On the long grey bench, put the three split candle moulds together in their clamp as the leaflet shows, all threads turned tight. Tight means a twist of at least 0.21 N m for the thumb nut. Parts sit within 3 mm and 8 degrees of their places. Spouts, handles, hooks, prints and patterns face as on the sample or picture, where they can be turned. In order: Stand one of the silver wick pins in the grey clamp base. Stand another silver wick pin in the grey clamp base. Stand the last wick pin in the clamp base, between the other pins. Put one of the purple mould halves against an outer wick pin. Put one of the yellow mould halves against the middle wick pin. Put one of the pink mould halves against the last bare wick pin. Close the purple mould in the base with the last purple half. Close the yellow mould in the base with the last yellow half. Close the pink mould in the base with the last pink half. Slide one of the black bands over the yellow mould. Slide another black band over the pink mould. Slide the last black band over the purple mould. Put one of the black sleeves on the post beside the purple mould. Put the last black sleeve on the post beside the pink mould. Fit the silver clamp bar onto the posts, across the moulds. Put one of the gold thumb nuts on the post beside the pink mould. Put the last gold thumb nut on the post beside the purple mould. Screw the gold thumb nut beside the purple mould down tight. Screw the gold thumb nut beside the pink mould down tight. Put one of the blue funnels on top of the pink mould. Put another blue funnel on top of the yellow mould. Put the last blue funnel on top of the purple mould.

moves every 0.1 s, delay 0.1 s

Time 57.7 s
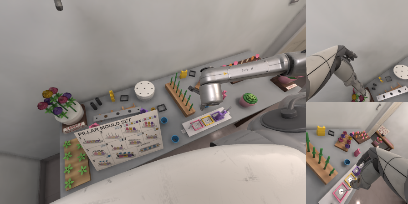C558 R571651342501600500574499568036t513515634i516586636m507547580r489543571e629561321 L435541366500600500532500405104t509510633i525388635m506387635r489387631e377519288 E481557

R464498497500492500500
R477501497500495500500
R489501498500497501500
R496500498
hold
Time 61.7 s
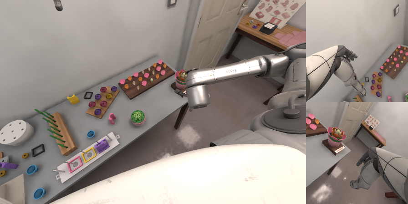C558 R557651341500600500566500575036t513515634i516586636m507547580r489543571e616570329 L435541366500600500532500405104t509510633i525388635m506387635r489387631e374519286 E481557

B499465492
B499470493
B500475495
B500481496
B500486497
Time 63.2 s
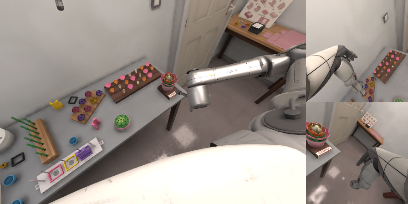C558 R558651341500600500567500575036t513515634i516586636m507547580r489543571e620570328 L436541367500600500531500405104t509510633i525388635m506387635r489387631e377519289 E482557

E592497
E617496
E628496
E621496
E598497
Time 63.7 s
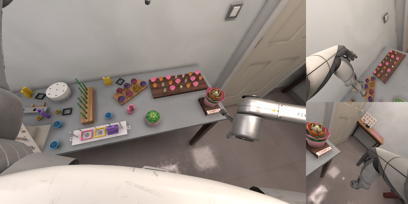C557 R603651298500600500595500531036t513515634i516586636m507547580r489543571e651570256 L511541381500600500480500402104t509510633i525388635m506387635r489387631e421519344 E512556

E562498
hold
hold
hold
hold
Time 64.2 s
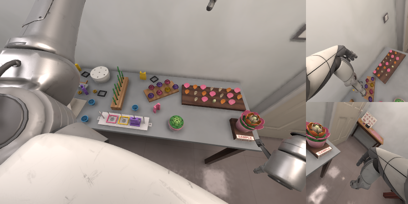C556 R616651267500600500600500504036t513515634i516586636m507547580r489543571e651570213 L551541373500600500453500412104t509510633i525388635m506387635r489387631e454519361 E528556

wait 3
Li499500500m500505500r500501500
Li496500500m499530495r499519501
Li493500500m499557473r499551488
Li493500500m500556454r500566456
Lm501533452r501548446
Lm500511471r502519457
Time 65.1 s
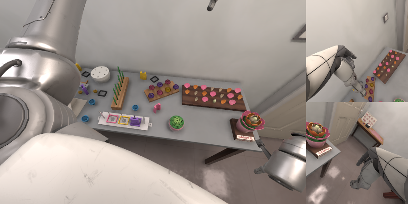C556 R616651267500600500600500504036t513515634i516586636m507547580r489543571e651570213 L551541373500600500453500412079t509510633i519388635m505442610r488438618e454519361 E528556

Lm501502489r501503482
Lm500501497r501501493
Lr500499495
hold
hold
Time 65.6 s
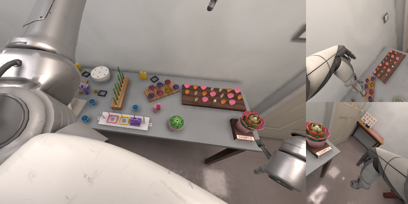C556 R616651267500600500600500504036t513515634i516586636m507547580r489543571e651570213 L551541373500600500453500412074t509510633i517388634m506453581r489457573e454519361 E528556

L493507504500497499500t501496501i500507502
L488516509499493498500t501493501i499510502
L482526515498490496500t502490501i500513501
L478534520498487494500t502490500i500511500
L475539523498484494500t502490500i500509500
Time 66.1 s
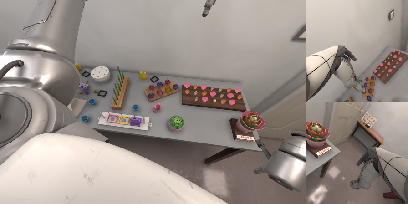C556 R616651267500600500600500504036t513515634i516586636m507547580r489543571e651570213 L547547377503600499461500408061t510503634i516398636m506453581r489456571e450524363 E528556

L474540523498483494500t502491500i500509500
L474541522499484494500t502491500i500503500
L474542523500484494500t501497500i500503500
L475541523500483494500t501497500i500502500e478523499
L475541522500483493500t500499500i500501500e480524498
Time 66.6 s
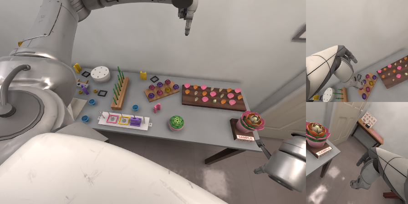C556 R616651267500600500600500504036t513515634i516586636m507547580r489543571e651570213 L535569389515599499490500400043t512490634i516409636m506453581r489456571e436539364 E528556

L475541522501484493500t500490499i500510499m500500498r500500498e480528498
L475542522501484494500t500499500i500501500m500500499r500501500e482527498
L474542522501483494500t500498500i500503500
L475542522502483494500t500503500i500496500m500500501r500500501
L476540522503484494500
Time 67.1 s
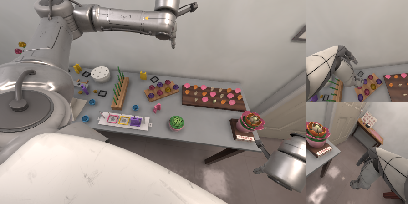C556 R616652267500600500600500504036t513515634i516586636m507547580r489543571e651570213 L523593402527596505521500402036t513486634i516413636m506453579r489457571e426552362 E528556

L476542521503484494500
L476542521503484494500e493526495
L476541521503483494500e495525495
L477541521504483494500e498526495
L477542521504484495500e500527495
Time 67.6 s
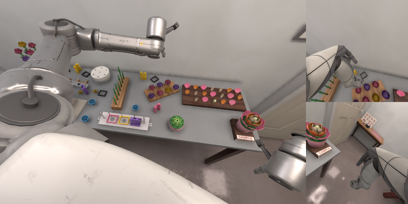C556 R617651267500600500600500504036t513515634i516586636m507547580r489543571e651570213 L510615415534592519550500413038t512487634i516412635m506453580r489456571e420566359 E528556

L477542521505484495500e503528495
L477541521505484495500
L477541520505484496500
L477542520505484496500
L478542520506483496500
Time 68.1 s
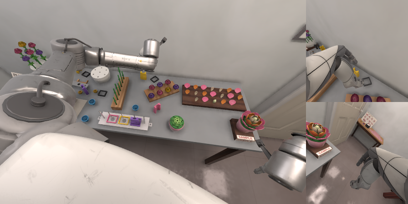C556 R617651267500600500600500504036t513515634i516586636m507547580r489543571e651570213 L498638427534587536573500432039t512487634i516412635m506453580r489456571e420581356 E528556

L479541521506483496500e518539490
L480541521506484497500e522548484
L480542520506485497500e528552480
L480540518507485498500e533548478
L482537516506486498500e537540481
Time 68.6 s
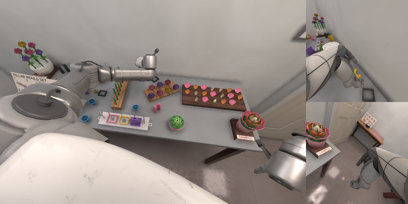C556 R617651267500600500600500504036t513515634i516586636m507547580r489543571e651570213 L486661440526581553590500456039t512487634i516411635m506453580r489456571e429602349 E528556

L487529510504490499500e531525488
L492520506503494500500
L497508503
hold
hold
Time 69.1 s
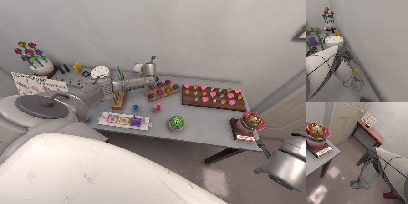C556 R616651267500600500600500504036t513515634i516586636m507547580r489543571e651570213 L480675446518577561596501471039t512487634i516412635m506453580r489456571e440614343 E528556

hold
hold
L500498499
hold
L499498499
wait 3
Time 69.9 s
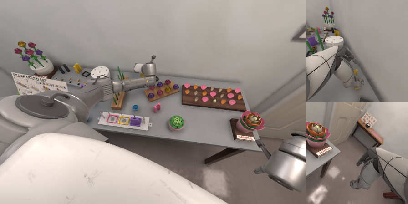C556 R617651267500600500600500504036t513515634i516586636m507547580r489543571e651570213 L480674446518577561596501471039t512487634i516411635m506453580r489456571e441614343 E528556

L498505498500500499500e506506496
L498512498e510511492
L498517498e513509493
L499519498500501500500
L499516498
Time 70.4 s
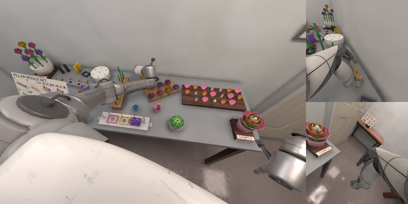C556 R617651267500600500600500504036t513515634i516586636m507547580r489543571e651570213 L480680446519577561596500471039t512487634i516412635m506453580r489456571e443617341 E528556

L499512498
L499506499
hold
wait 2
Lt501497500i500503500
Lt501495500i500505500
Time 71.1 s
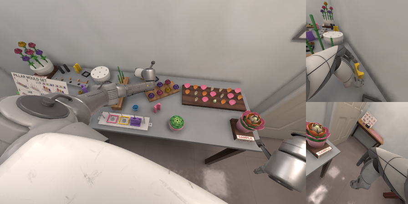C556 R616651267500600500600500504036t513515634i516586636m507547580r489543571e651570213 L480685446519577561595500470039t512487634i516412635m506453580r489456571e446619340 E528556

hold
Li500505500
Li500505500
Lt500499500i500505500
Lt501498500i500505500
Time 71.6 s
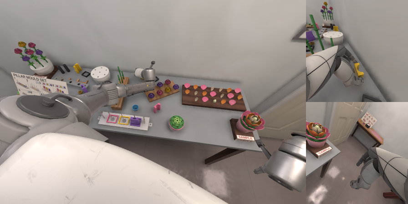C556 R617651267500600500600500504036t513515634i516586636m507547580r489543571e651570213 L480685446519577561595500470030t513482634i517419635m506453580r489456571e446619340 E528556

Lt501497500i500505500
Lt500500501i500501500
Lt500495500i500505499m500500499r500500499
Lt501491499i501509498m500500496r500500497
Lt501488498i501511498
Lt501489498m500500496r500500497
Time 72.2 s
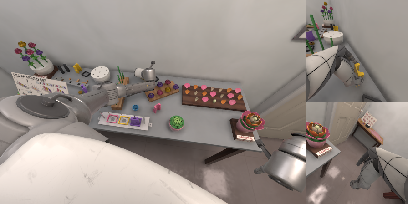C556 R617651267500600500600500504036t513515634i516586636m507547580r489543571e651570213 L480685446519577561595500470028t513481634i517422635m506453579r489456570e446619340 E528556

Lt501488498i501512498m500500497r500500497
Lt501488498m500500497r500500497
Lt501488498m500500497r500500497
Lt500488498m500500497r500499497
Lt500488498m500500497r500499497
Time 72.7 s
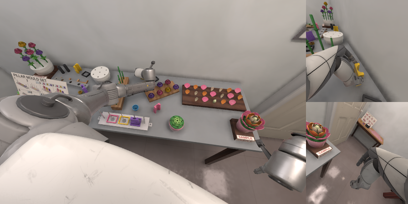C556 R616651267500600500600500504036t513515634i516586636m507547580r489543571e651570213 L480685446519577561595500470027t514480634i517422635m507453573r489456565e446619340 E528556

L499494499t500488498m500500497r500499497
L499487499t500488498m500499497
L497479493t500488498r500499498
L494472482500499499500t500488498
L492469470t500488498m500499499r500498499e469508486
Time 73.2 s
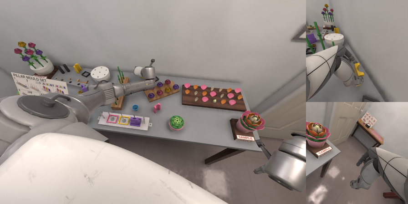C556 R616651267500600500600500504036t513515634i516586636m507547580r489543571e651570213 L479679443519577561595500470027t514480634i517422635m507452569r489455561e442618339 E528556

L489470460501499500500t500488498
L487473455501498500500t500488498
L487476453500498500500t500488498e475516473
L487478452500498500500t500488498e479519470
L487481450500498500500t500488498e484521466
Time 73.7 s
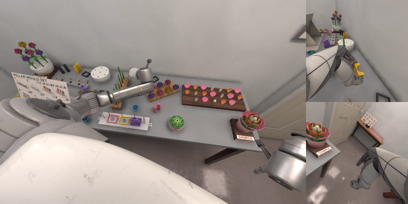C556 R617651267500600500600500504036t513515634i516586636m507547580r489543571e651570213 L473664422518576562596499473027t514480634i517422635m507451568r489453560e424624329 E528556

L487481450500498500500t500488498e490523462
L486482450500498500500t500488498e498526456
L486484450500498501500t500488498e501525455
L486485449500497501500t500488498e505524453
L487485449500497500500t500488498e511524448
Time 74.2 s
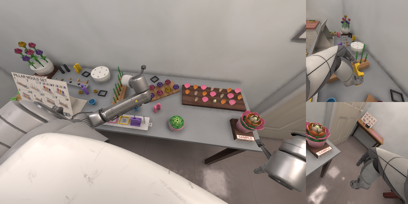C556 R617651267500600500600500504036t513515634i516586636m507547580r489543571e651570214 L466654395516577562597500476027t514480634i517422635m507451568r489453560e418636307 E528556

L487486449t500488498e516524443
L486488449500498500500t500488498e520521440
L486489448500497500500t500488498e523517438
L486490448501497501500t500488498e517510440
L485492447501497501500t500488498e503503447
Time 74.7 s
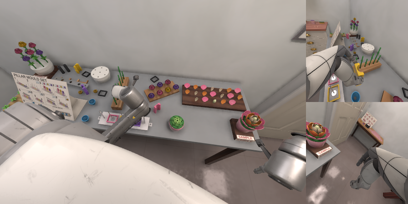C556 R617651267500600500600500504036t513515634i516586636m507547580r489543571e651570214 L459647368514577563598499479027t514480634i517422635m507451568r489453560e425648276 E528556

L485496447t500488498e491497451
L484500448500498500500t500488498e486492450
L487514457500498500500t500488498e485488452
L493533473t500488498e486488461
L497545488t500488498e489490474
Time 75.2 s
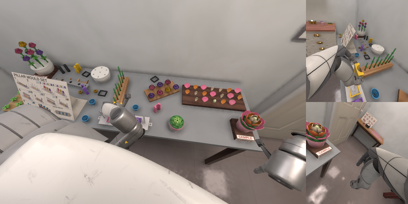C556 R617651267500600500600500504036t513515634i516586636m507547580r489543571e651570214 L452649344511576564599500483027t514480634i517422635m507451568r489453560e421645249 E528556

L498546496t499488498e493493485
L499541499t499488498e496496491
L499536499t499488498e498497496
L499530498t499488498e499498498
L499524499t499488498e499499500
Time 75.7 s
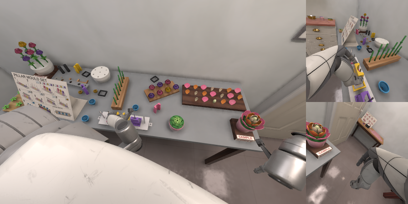C556 R617651267500600500600500504036t513515634i516586636m507547580r489543571e651570214 L452672342511576564599500483027t514480634i517422635m507451568r489453560e417642240 E528556

L499515499t499488498
L499506499t499488498
Lt499488498
Lt499488498
Lt499488498
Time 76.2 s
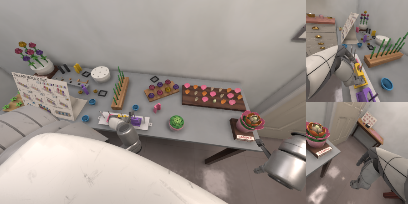C556 R617651267500600500600500504036t513515634i516586636m507547580r489543571e651570214 L452677342511576564599500483027t514480634i517422635m507451568r489453560e416641239 E528556

Lt499488498
Lt499488498
L498500500t499488498
Lt499488498
L498500500t499488498
Lt499488498
Lt499488498
Lt499488498
L498502500499499500500t499488498
L498504501t499488498
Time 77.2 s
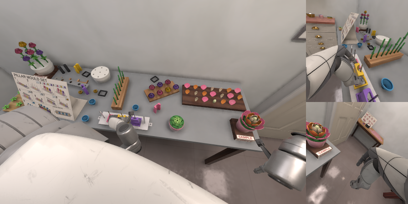C556 R617651267500600500600500504036t513515634i516586636m507547580r489543571e651570214 L451677342511576564599500483027t514480634i517422635m507451568r489453560e416641239 E528556

L498505501499500500500t499488498
L498506500t499488498
L499506499t499488498
L499505499t499488498
Lt499488498
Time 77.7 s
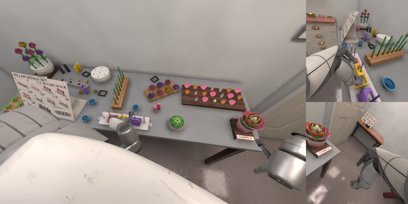C556 R617651267500600500600500504036t513515634i516586636m507547580r489543571e651570214 L451680342511577563599500483027t514480634i517422635m507451568r489453560e417642240 E528556

Lt499488498
Lt499488498
Lt499488498
Lt499491499i501509499
Lt499497500i500503500
Lt500501500i500499500
hold
Lt500501500i500499500
Li500499500
Lt500503500i500497500
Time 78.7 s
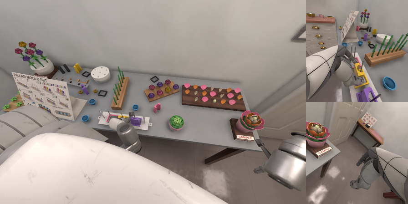C556 R617651267500600500600500504036t513515634i516586636m507547580r489543571e651570214 L451681342511577562599500483030t513482634i517420636m507451568r489453560e417642240 E528556

Lt499506500i500492500m500501504r500501503
Lm500501506r500503506
Lt500503500m500500506r500503507
Lm500500507r500502507
Lm500500506r500501505
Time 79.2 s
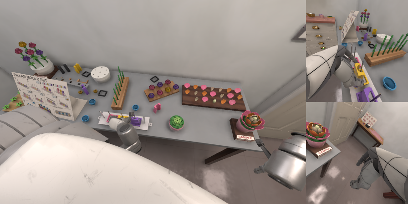C556 R617651267500600500600500504036t513515634i516586636m507547580r489543571e651570214 L451681342511577562599500483039t512487634i516412636m507452573r489456566e417642240 E528556

Lm500501505
Lr500500502
L499499500
L499495500
L499488499
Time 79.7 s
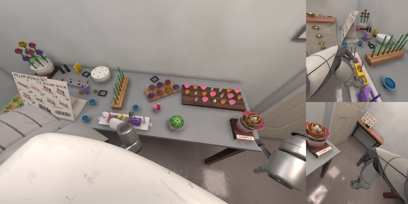C556 R617651267500600500600500504036t513515634i516586636m507547580r489543571e651570214 L451681342511577562599500483039t512487634i516412636m506453580r489457571e417642240 E528556

L499478499e498500503
L501470501500503500500
L508467504500511500500
L514469508501520500500e475493513
L518477510501526500500e465489518
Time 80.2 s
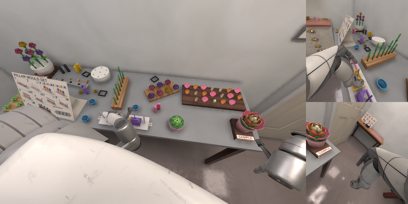C556 R617651267500600500600500504036t513515634i516586636m507547580r489543571e651570214 L454667343517578561596500473039t512487634i516412636m506453580r489457571e414641241 E528556

L519486511501528500500e462486521
L519492511500528500500e463484523
L520495511500528499500e463481526
L520498511500528499500e464479530
L520500512501528499500e465478535
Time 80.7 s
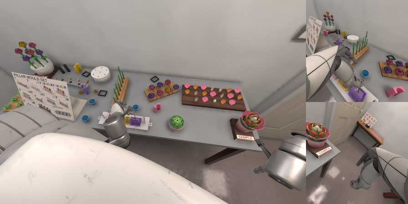C556 R617651267500600500600500504036t513515634i516586636m507547580r489543571e652570214 L466661349545577545571500430039t512487634i516412636m506453580r489457571e396634252 E528556

L520501512501528499500e468476539
L521502513500528499500e472475543
L522502513500528499500e476474546
L522503512500528499500e480473549
L521504512500528500500e485471552
